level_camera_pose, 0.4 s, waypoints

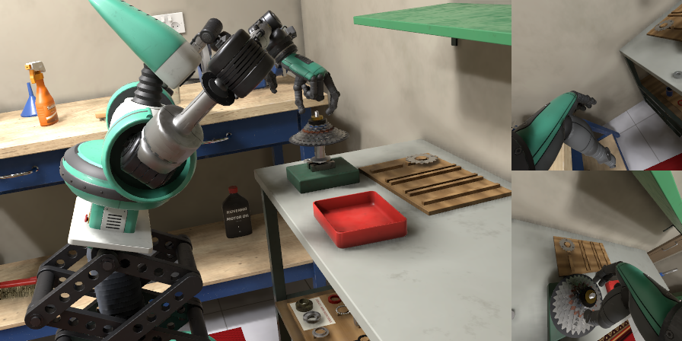R 107 311 1318, -1 100 0, 89 0 -46, 54, tips 15 12 124, 24 81 125, 6 82 125, -10 40 66, -22 39 59. L -40 331 1697, 0 100 -1, -97 0 -23, 96, tips 15 12 123, 21 -106 124, 4 -106 125, -13 -107 122, -28 -104 102. Base. Camera 1315, -4 32 95, 99 12 0
R527578580499600500589500454054t500500500i500500500m500500500r500500500l500500500 L490583674500600499403500477096t500500500i500500500m500500500r500500500l500500500 B500500500

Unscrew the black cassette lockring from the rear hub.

R527581580499600500589500455055t500499500i500501500
